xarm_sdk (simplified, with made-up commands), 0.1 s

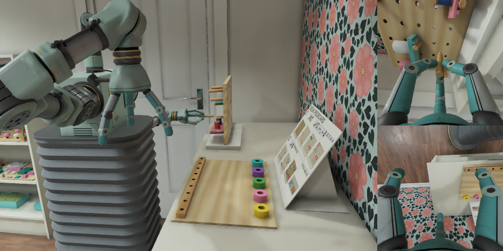R 305 -415 349, 0 1 -100, 57 82 0, 142, tips 0 -82 147, 71 41 147, -71 41 147. L 337 671 116, 100 -1 -1, -1 -59 -81, 11, tips 0 14 146, 12 -7 146, -11 -6 146. Base. Camera 534 -1037 530, -16 95 -26, 99 15 -5
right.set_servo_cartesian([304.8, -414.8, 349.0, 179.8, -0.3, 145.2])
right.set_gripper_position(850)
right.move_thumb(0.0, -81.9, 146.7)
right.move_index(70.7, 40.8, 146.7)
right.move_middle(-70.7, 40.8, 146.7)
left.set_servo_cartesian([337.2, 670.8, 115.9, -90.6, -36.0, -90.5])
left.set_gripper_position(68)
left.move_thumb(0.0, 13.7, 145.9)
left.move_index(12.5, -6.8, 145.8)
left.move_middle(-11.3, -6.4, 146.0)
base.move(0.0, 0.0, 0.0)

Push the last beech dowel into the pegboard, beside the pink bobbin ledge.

right.set_servo_cartesian([304.0, -412.1, 350.4, 179.9, -0.3, 145.2])
right.move_thumb(0.0, -81.8, 146.7)
right.move_index(70.7, 40.8, 146.8)
left.set_servo_cartesian([336.2, 672.9, 114.3, -90.6, -36.1, -90.5])
left.set_gripper_position(0)
left.move_thumb(0.0, 7.3, 143.0)
left.move_index(4.8, -2.0, 141.6)
left.move_middle(-4.0, -2.1, 141.8)
base.move(6.7, -24.1, -2.1)
